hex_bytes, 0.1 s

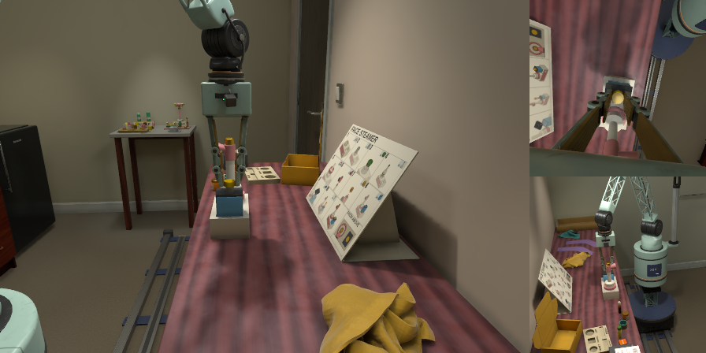R -93 258 849, 0 100 0, -100 0 -7, 30. Base. Camera 423, 0 29 96, 100 0 0

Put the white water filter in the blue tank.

7FF7FF82D800800800FFF800800800
